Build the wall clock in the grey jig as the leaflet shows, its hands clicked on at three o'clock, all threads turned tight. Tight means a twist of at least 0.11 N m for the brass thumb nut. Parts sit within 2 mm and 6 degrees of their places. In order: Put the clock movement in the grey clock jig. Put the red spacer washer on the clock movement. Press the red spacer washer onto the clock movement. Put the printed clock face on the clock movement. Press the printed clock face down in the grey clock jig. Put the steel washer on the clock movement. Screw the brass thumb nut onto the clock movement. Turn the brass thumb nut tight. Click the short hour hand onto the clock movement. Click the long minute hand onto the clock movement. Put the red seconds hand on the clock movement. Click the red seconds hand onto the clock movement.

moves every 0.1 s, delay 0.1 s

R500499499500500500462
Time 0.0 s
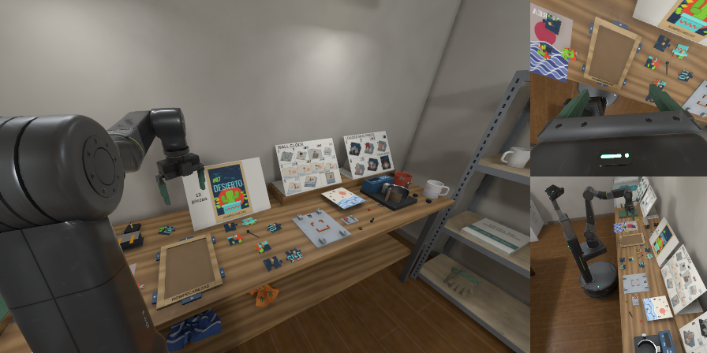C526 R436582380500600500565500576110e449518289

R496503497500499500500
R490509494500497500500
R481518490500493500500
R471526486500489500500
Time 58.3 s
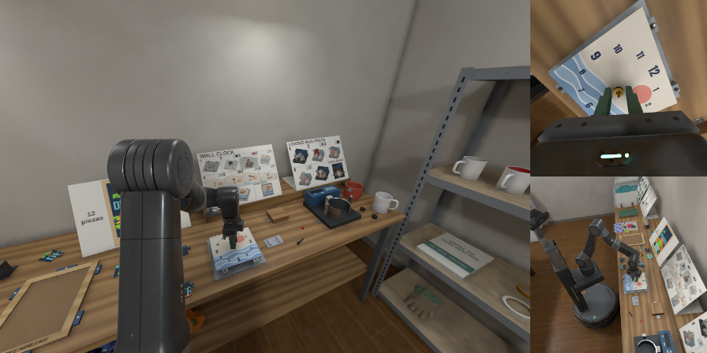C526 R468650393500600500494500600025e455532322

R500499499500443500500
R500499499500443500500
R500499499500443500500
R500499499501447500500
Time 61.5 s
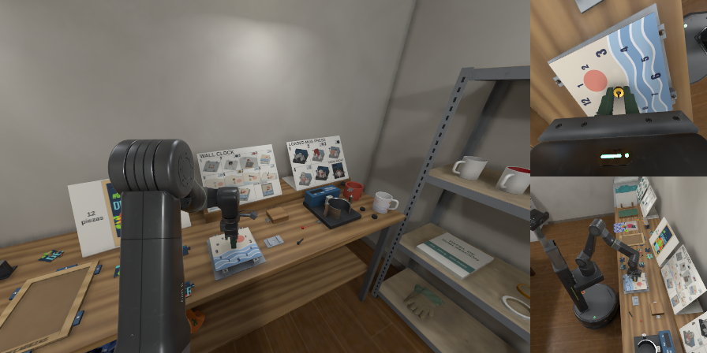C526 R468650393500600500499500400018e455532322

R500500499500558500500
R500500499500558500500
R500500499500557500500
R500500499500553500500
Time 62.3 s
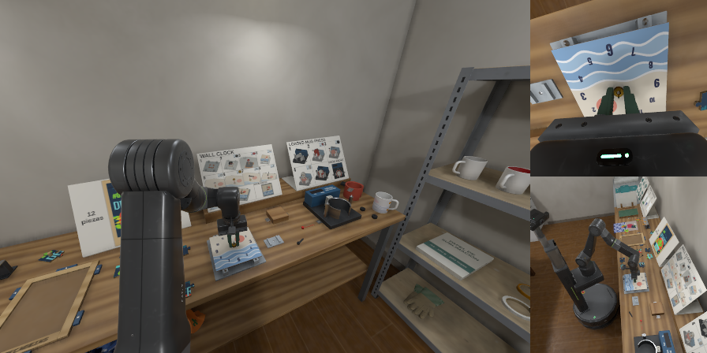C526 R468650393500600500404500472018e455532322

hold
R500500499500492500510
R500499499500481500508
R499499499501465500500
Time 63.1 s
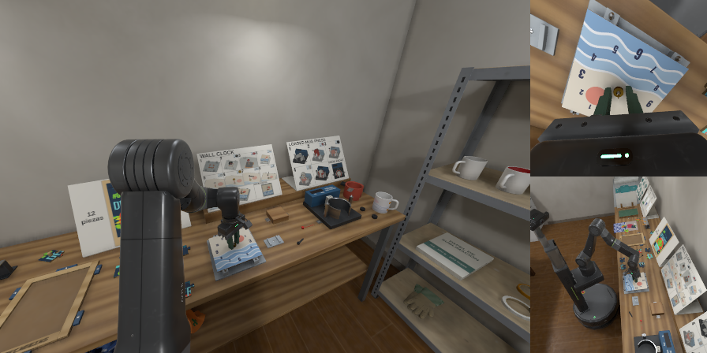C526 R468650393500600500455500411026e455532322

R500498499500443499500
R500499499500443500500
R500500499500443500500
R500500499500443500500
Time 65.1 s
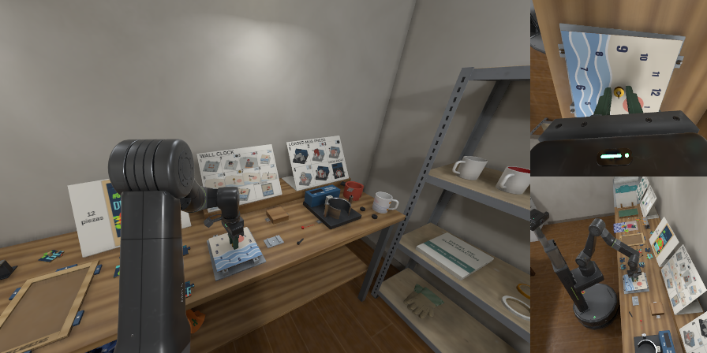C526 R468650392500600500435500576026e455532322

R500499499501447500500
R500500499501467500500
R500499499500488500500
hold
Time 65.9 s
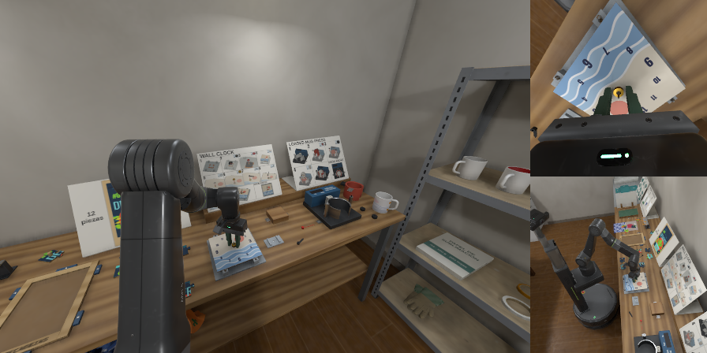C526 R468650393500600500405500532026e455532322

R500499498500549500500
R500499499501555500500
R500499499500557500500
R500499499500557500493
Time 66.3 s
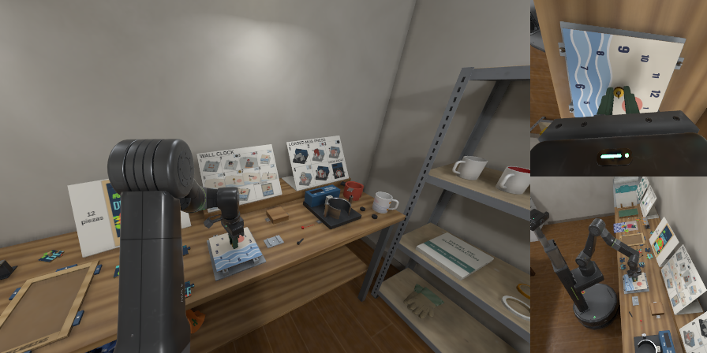C526 R468650392500600500450500587018e455532322

R500499499500557500504
R500499499500557500500
R500499499500557500500
R500499498500557500500
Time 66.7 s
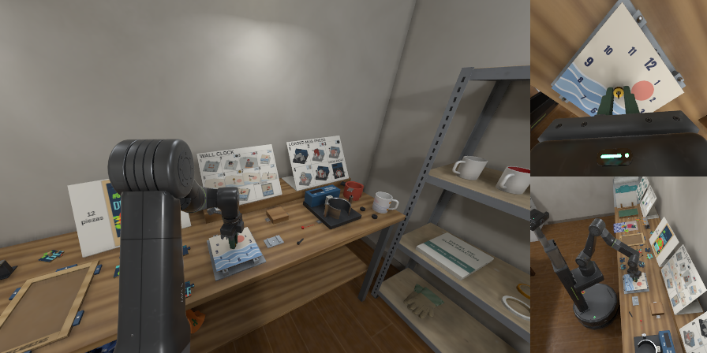C526 R468650393500600500524500597018e455532322

R500499498500557500500
R500499499500557500500
R500499499500557500500
R500499499500558500500
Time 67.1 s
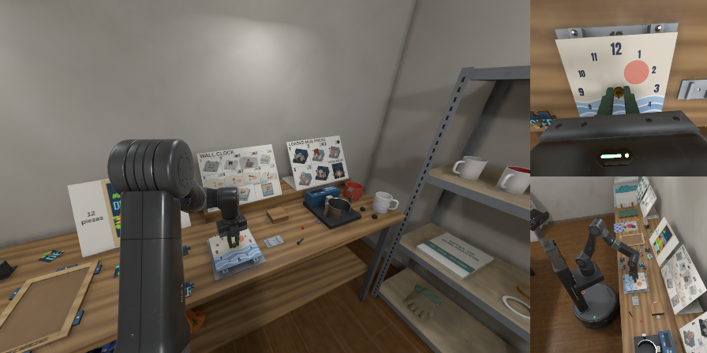C526 R468650392500600500589500545018e455532322

R500499499500558500500
R500499499500557500500
R500499499500557500500
R500499499501557500500
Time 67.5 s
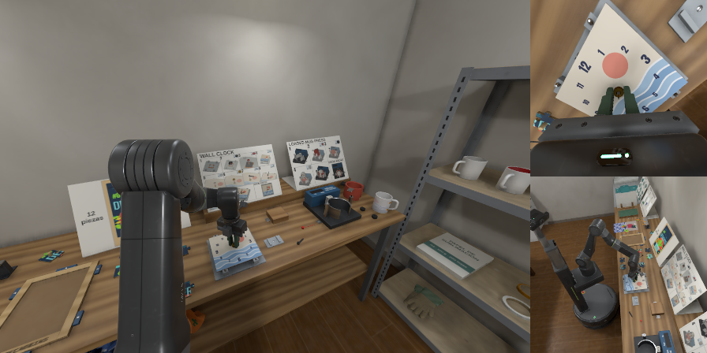C526 R468650393500600500587500451018e455532322

R500499499501557500500
R499499498500557500500
R499499499500557500500
R500499499500557500500
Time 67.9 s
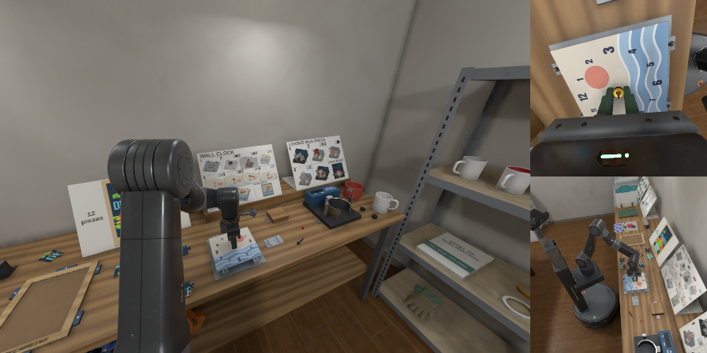C526 R468650392501600500520500402018e454532322

R500499499500557501500
R500499499501557501500
R500499499501557500500
R499499499500557500500
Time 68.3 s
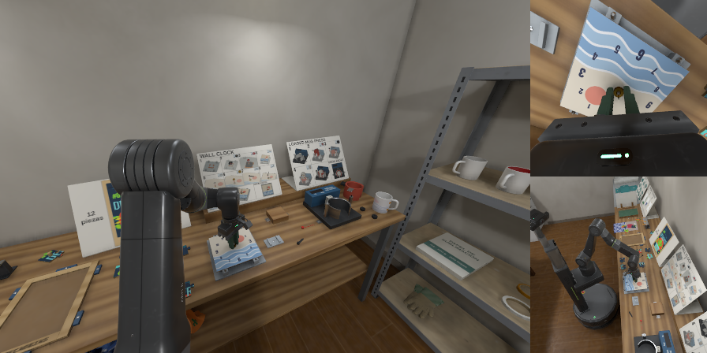C526 R468650392500600500438500421018e455532322

R499499499500553500500
R500499499500533500500
R500499499500512500500
hold
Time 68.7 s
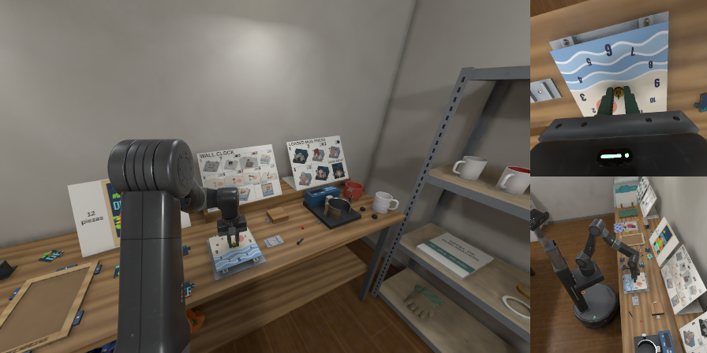C526 R468650392500600500404500471018e454532322

hold
R500499499500492500510
R500499499500482500507
R500499499500465500500
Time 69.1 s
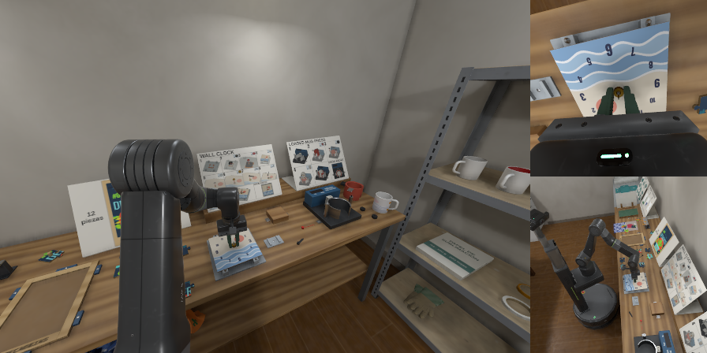C526 R468650393500600500407500464018e454532322

R500499499500451500500
R500499499500445500500
R500499498500443500500
R500499498500443500500
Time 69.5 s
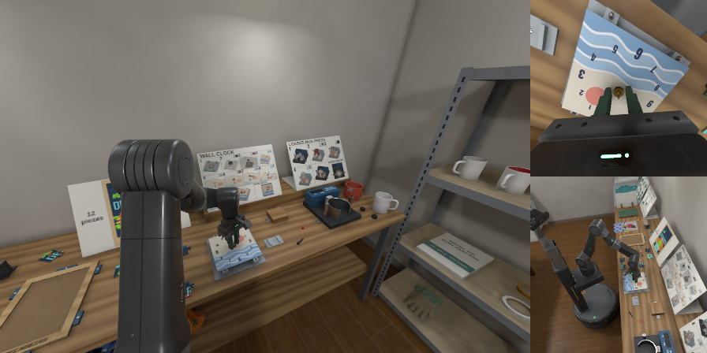C526 R468650393500600500455500411025e455532322

R500499499500443500500
R500499500500443500500
R499499499500443500500
R499499499500443500500
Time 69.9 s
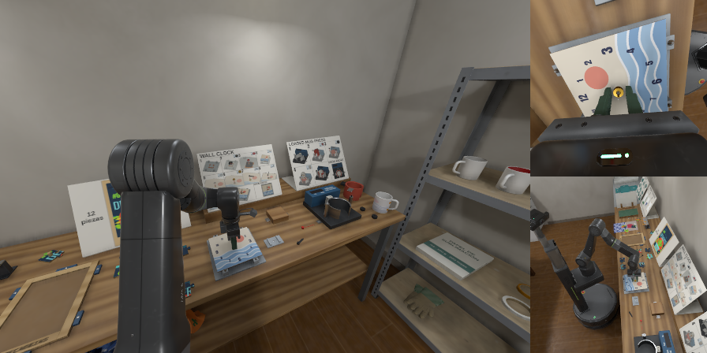C526 R468650393500600500538500408025e455532322

R500499499500443500500
R500500499500443500500
R500500499500443500500
R500499499500443500500
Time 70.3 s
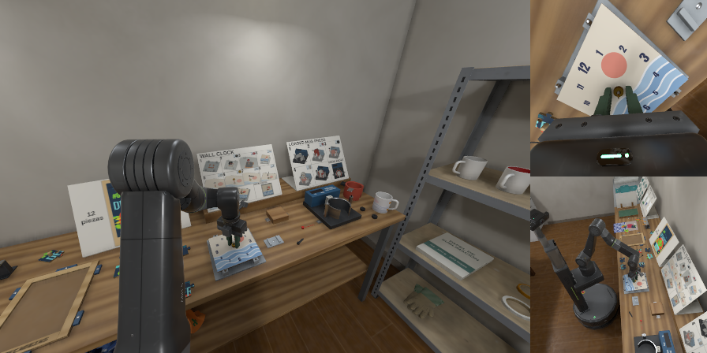C526 R468650392500600500595500469025e455532322

R500499499500443500500
R500499499500443500500
R500499499500443500500
R500499499501443500500
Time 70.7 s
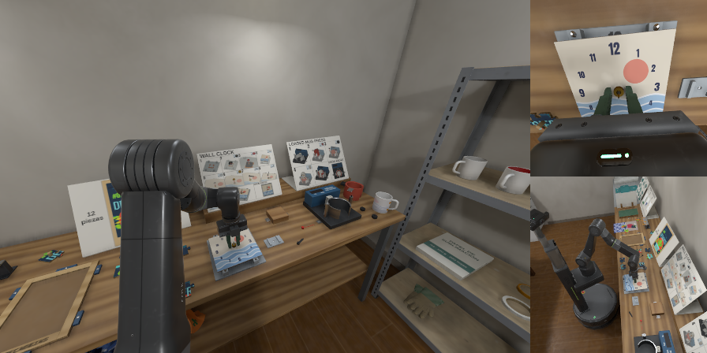C526 R468650392500600500585500552025e455532322

R500500499501443500500
R500499499500443499500
R500499499500443499500
R499499499500443500500
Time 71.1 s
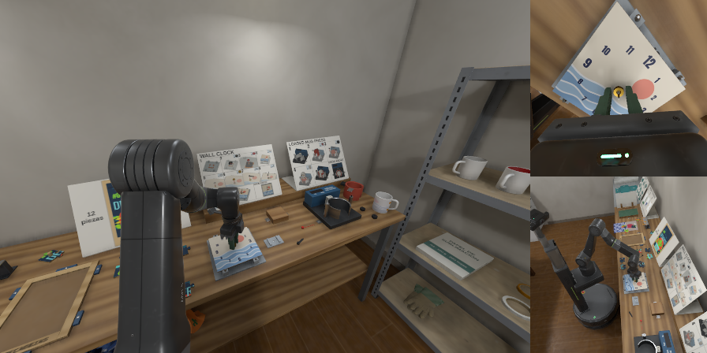C526 R468650393500600500515500599025e455532322

R500499499500443500500
R500499499500443500500
R500500499500443500500
R500500499500443500500
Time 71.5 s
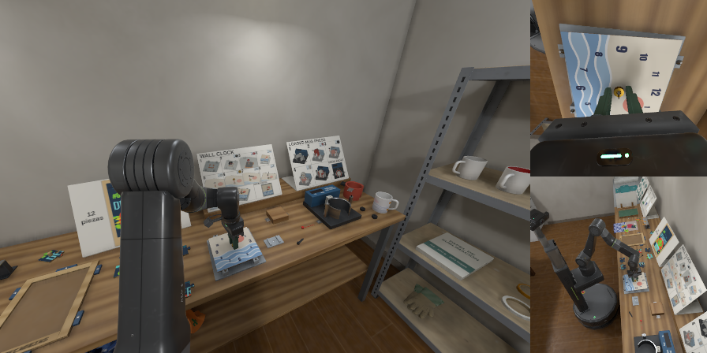C526 R468650392500600500435500576025e455532322

R500499499501447500500
R500499499501467500500
R500499499500488500500
hold
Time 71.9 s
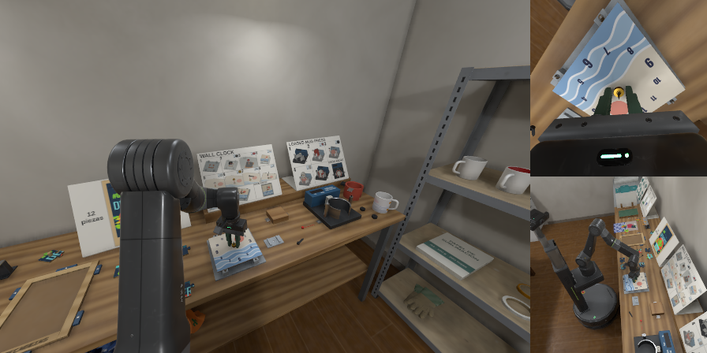C526 R468650392500600500403500524025e455532322

hold
R500499498500508500488
R500499498500518500500
R499499499500535500500
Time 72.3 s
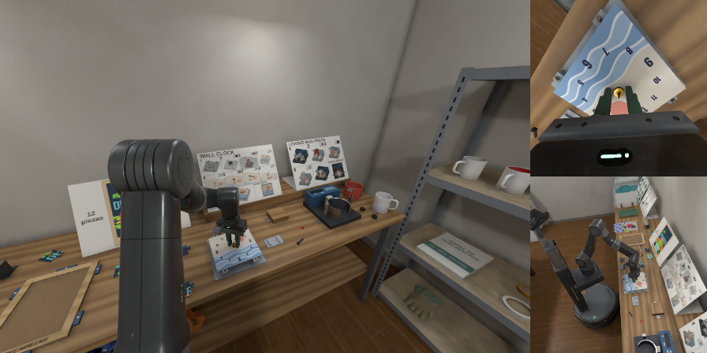C526 R468650392500600500404500528025e455532322

R499500499500549500500
R500500499500555500500
R500500499500557500500
R500500499500557500494
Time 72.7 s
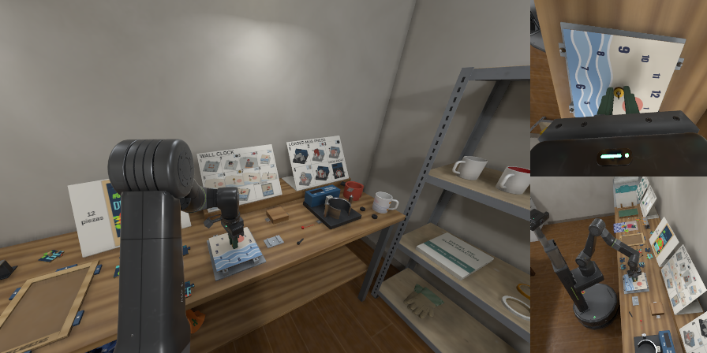C526 R468650392500600500450500587018e455532322

R500500499500557500500
R500500498500557500500
R500500498500557500500
R500500498500558500500
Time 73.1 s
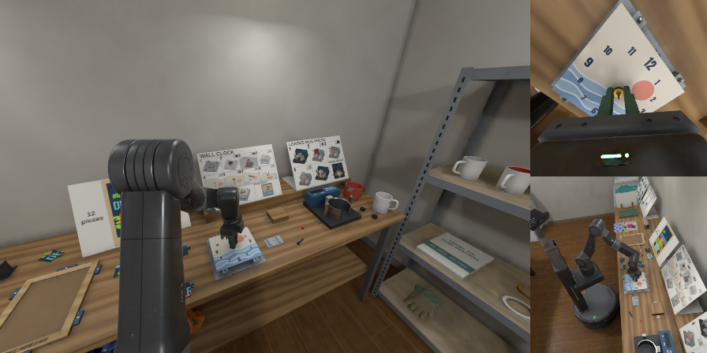C526 R468650392500600500534500594018e455532322

R501500498500558500500
R500500498500557500500
R500500498500557500500
R500500498500557500500
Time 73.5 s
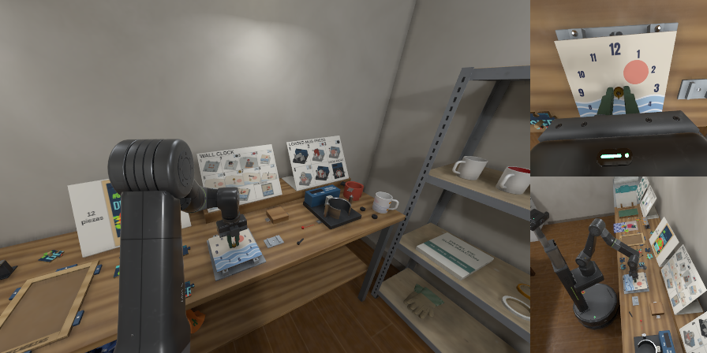C526 R468650392500600500594500535018e455532322

R500500498500557500500
R500500498500557500500
R500500498500557500500
R500500498500557500500
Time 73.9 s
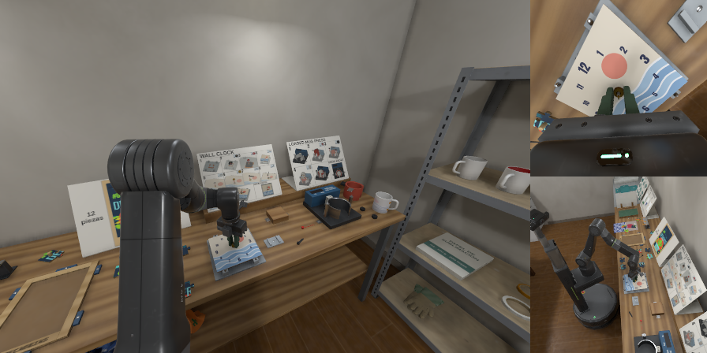C526 R468650392500600500587500451018e455532322

R499500498500557501500
R499500498500557501500
R499500499500557500500
R499500499500557500500
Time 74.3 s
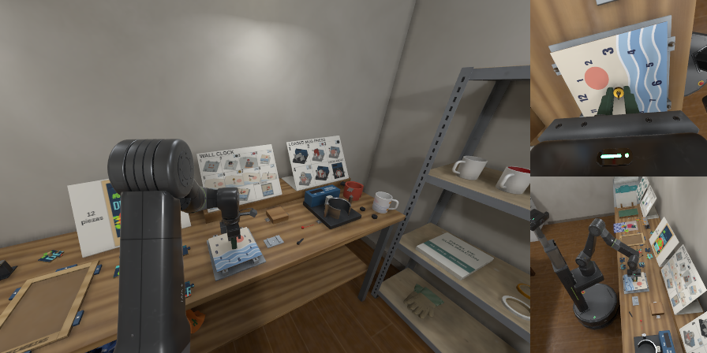C526 R468650392500600500520500402018e454532322

R499500499500557501500
R499500499500557501500
R499500499500557500500
R499500499500557500500
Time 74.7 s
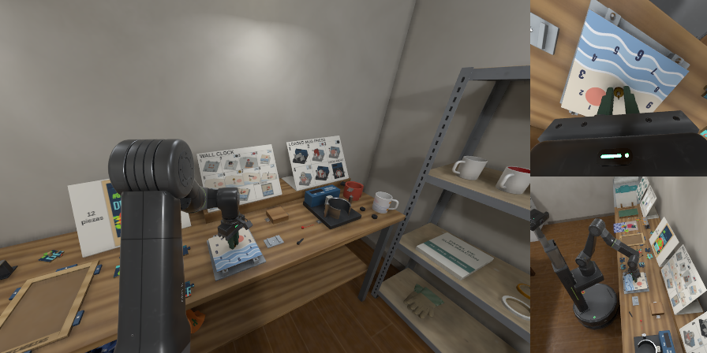C526 R468650392500600500438500421018e455532322

R499500500500553500500
R499500500500533500500
R500500499500512500500
R500500499
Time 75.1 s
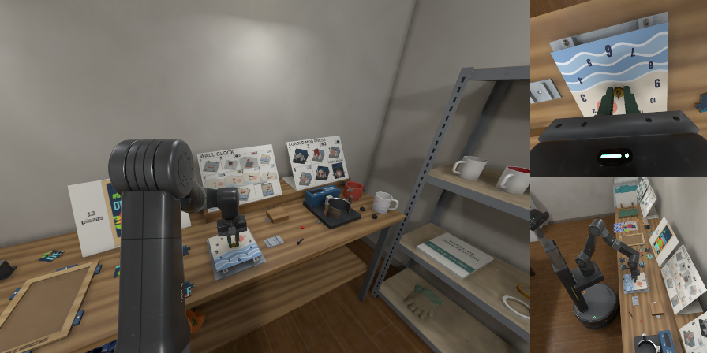C526 R468650392500600500404500472018e454532323

hold
R500500499501498500510
R500500499501492500507
R500499499500483500500
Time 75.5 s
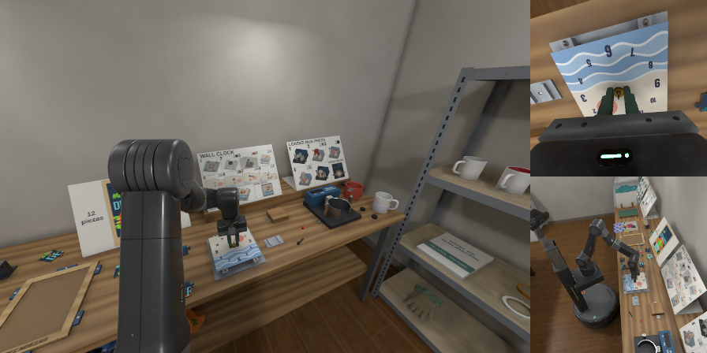C526 R468650392500600500405500470020e455532322

R500499499500466500500
R500499499500451500500
R500499499500444500500
R500499499500443500500
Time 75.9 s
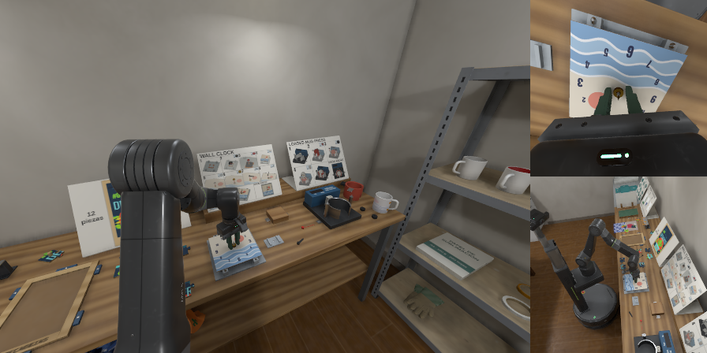C526 R468650392500600500429500430025e455532322

R500499499500443500500
R499499499500443500500
R499499499500443500500
R500499499500443500500
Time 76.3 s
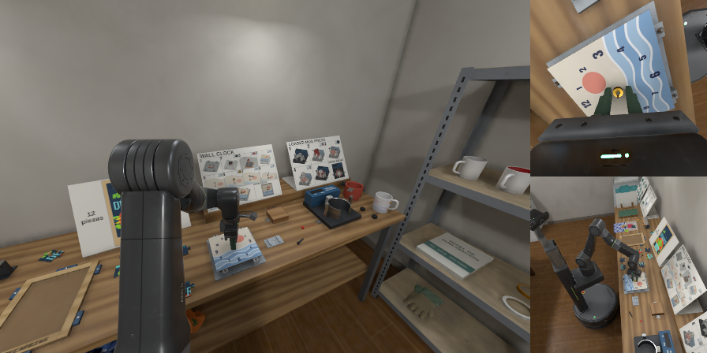C526 R468650392500600500518500402025e455532322

R500499499500443500500
R500500499500443500500
R500500499500443500500
R500499499501443500500
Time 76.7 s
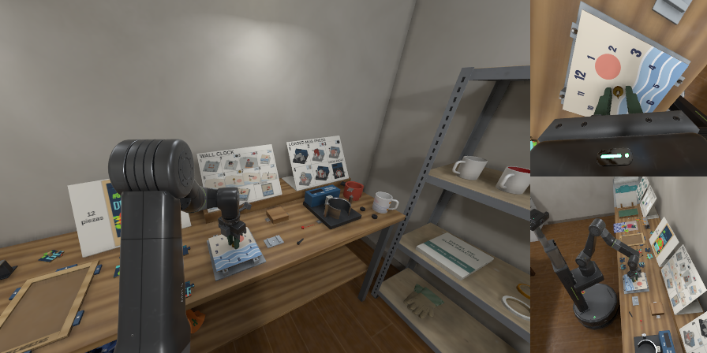C526 R468650392500600500586500450025e455532322

R500499499501443500500
R500499499500443499500
R500500499500443499500
R499499499500443500500
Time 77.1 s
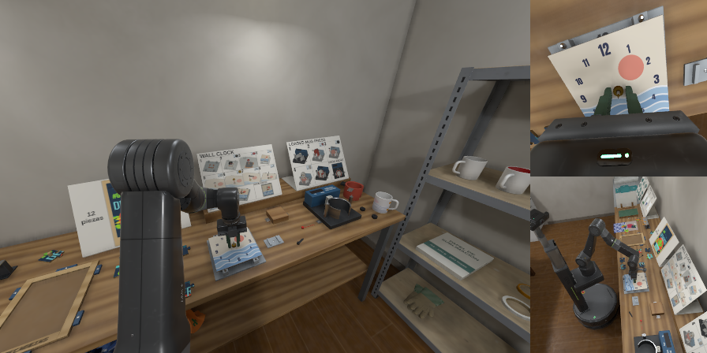C526 R468650392500600500594500533025e455532322

R500499499500443500500
R500499499500443500500
R500499499500443500500
R500499499500443500500
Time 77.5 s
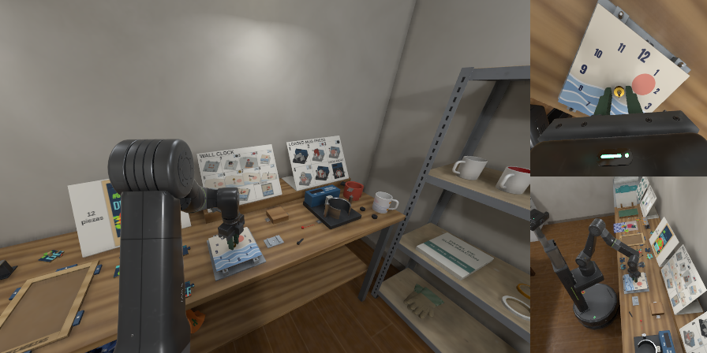C526 R468650392500600500536500593025e455532322

R500500499500443500500
R500500499500443500500
R500499499501443500500
R500499499501443500500
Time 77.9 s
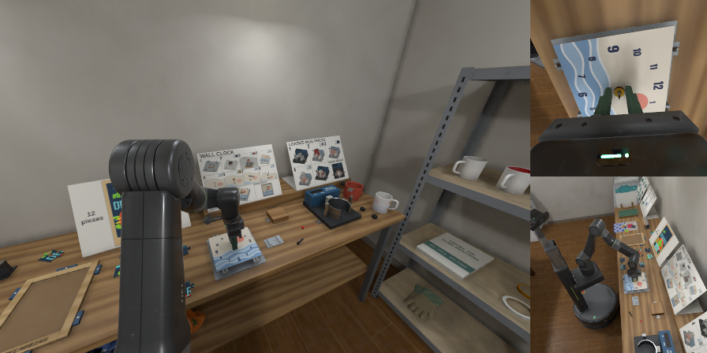C526 R468651392500600500453500588025e455532322

R500499499500443500500
R500499499500447499500
R500499499500467500500
R499499499500488500500
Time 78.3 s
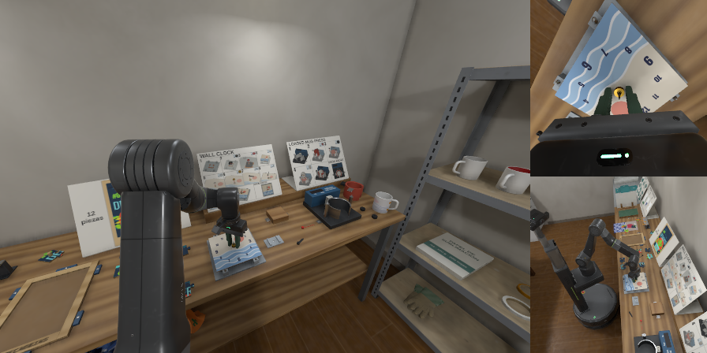C526 R468650392500600500404500528025e455532322

hold
hold
R500499499501508500475
R501499499501518500500
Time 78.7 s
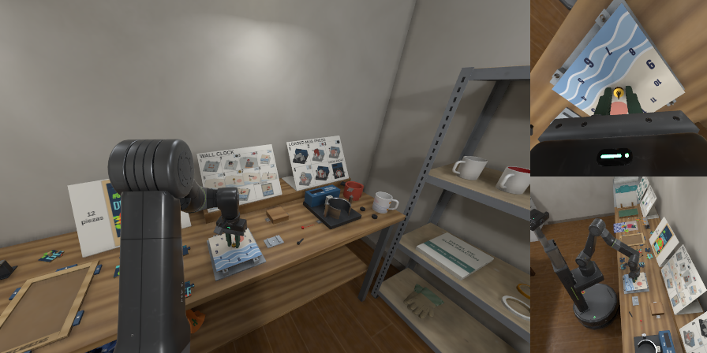C526 R468650392500600500403500525025e454532322

R501499499500535500500
R500500499500549501500
R500500499500555501500
R500500499500557500500
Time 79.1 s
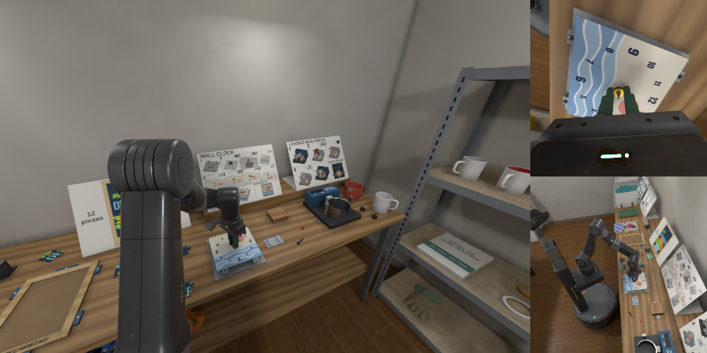C526 R468650392500600500433500574018e455532322

R500500499500558500500
R500500499500557500500
R500500499500557500500
R500500499500557500500
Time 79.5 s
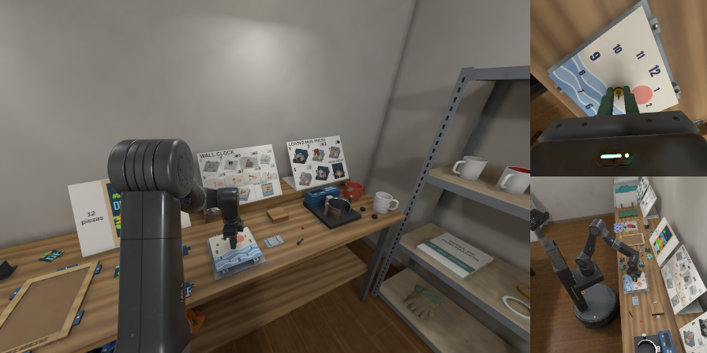C526 R468650392500600500513500599018e455532322

R500500499500557501500
R500500498500555501500
R500500498500541500500
R500500498500527500500
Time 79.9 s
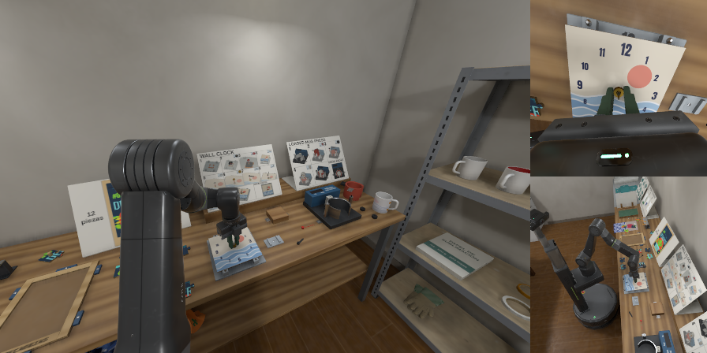C526 R468650393500600500581500558018e455532322

R500500498500520500500
R500500498500519500500
R500500498500519500500
R500500498500521500500
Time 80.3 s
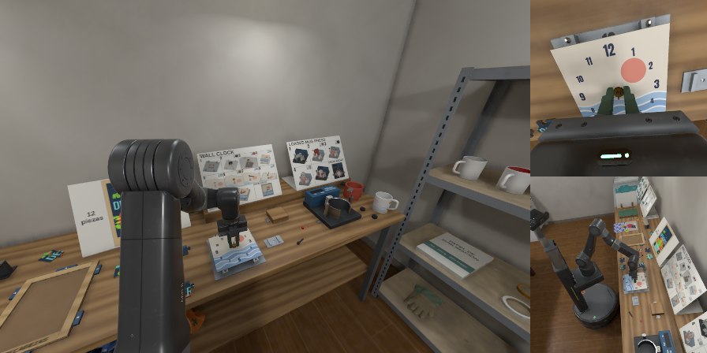C526 R468650393500600501596500529018e455532322

R500500498500534500500
R500500498500549500500
R499500498500556500500
R499500498500557501500
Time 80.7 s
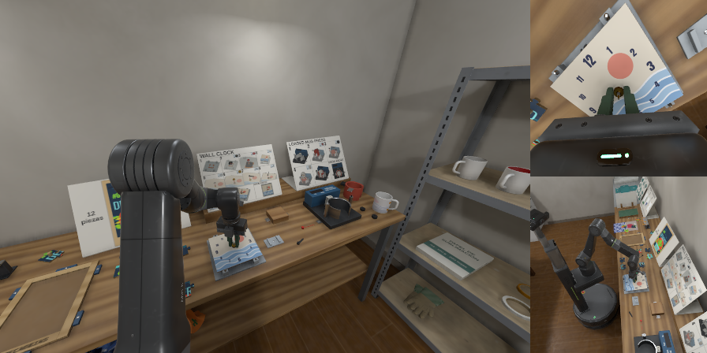C526 R468650393500600501596500471018e455532322

R500500498500557501500
R500500499500555501500
R500499499500485500500
hold
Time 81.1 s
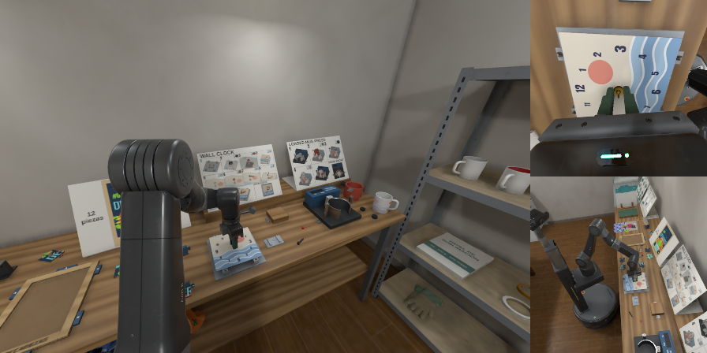C526 R468650392500600501551501414017e455532322

hold
hold
hold
R500499500500514499500
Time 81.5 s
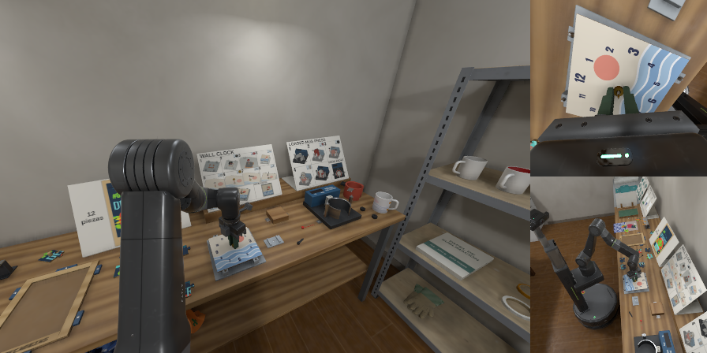C526 R468650392500600500577501436017e455532322

R500499500500527499500
R501499499500532499500
R501499499501530500500
R501499499501519500500
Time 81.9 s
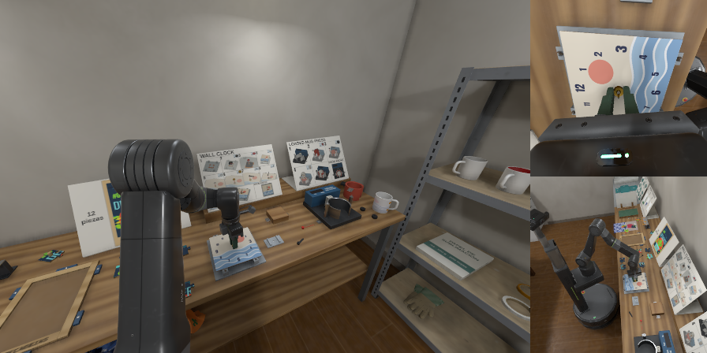C526 R468650393500600500548500412017e455532322

R501499499500508500500
hold
hold
R500499499500501499510
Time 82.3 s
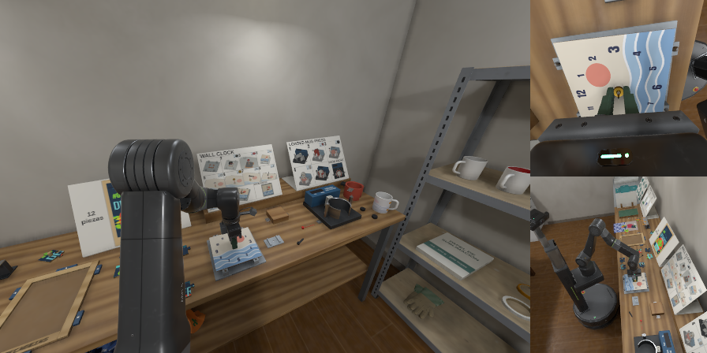C526 R468650393500600500538500408017e455532322

hold
hold
hold
R501499499500500500500
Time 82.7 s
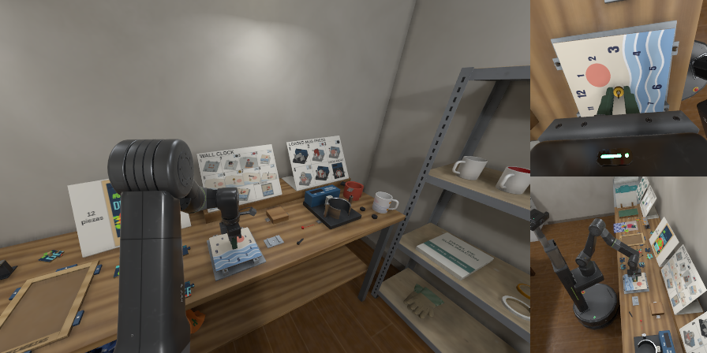C526 R468650393501600500538500407026e454532322

hold
hold
hold
R499490499
R501480499500501500500
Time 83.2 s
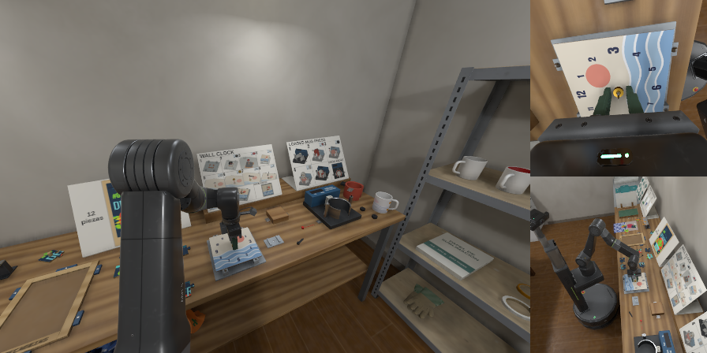C526 R468650392501600500538500407027e455532322

R510471500500503500500
R522468501500506500500
R538480504500513500500
R551496506500520500500
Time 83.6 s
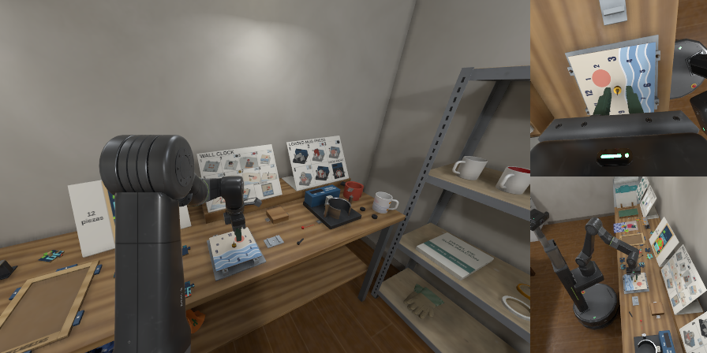C526 R475638393501600500531500405027e457529317

R557505507500525500500
R557506506501527500500
R557505506501528500500
R557505506500528500500
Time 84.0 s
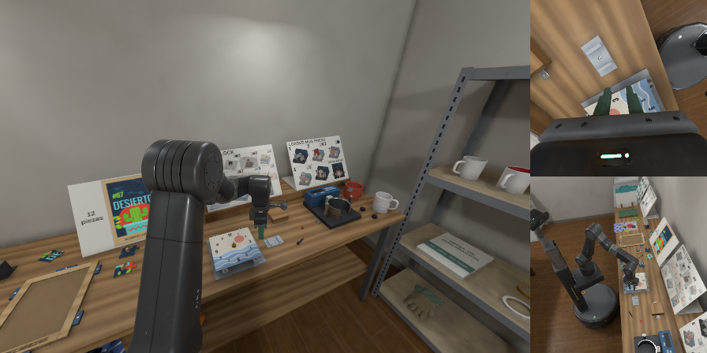C526 R499640397500600500493500400027e467533322

R556506507500527499500
R555506507500526499500
R553505506501523500500
R548505505501519500500
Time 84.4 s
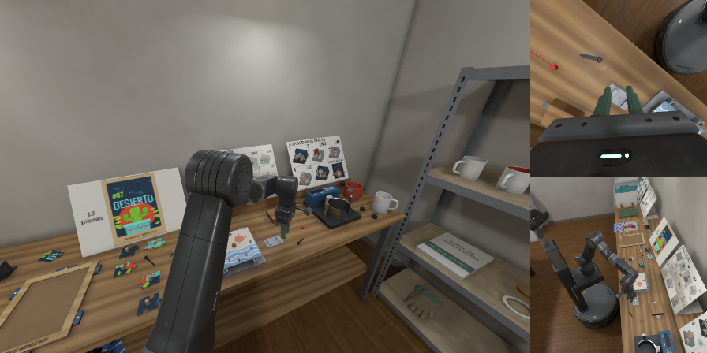C526 R524643400500600500454500411027e479540329

R536503504500513499500
R524502503500508499500
R511500501
hold
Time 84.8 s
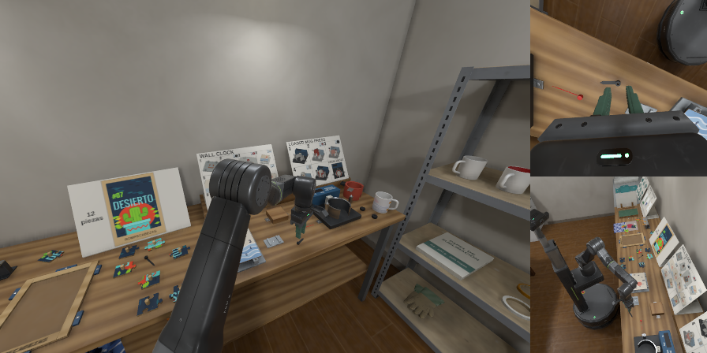C526 R538644402500600500439500421027e488546333

R499499499
R499500499
hold
hold
R497507501500492500500
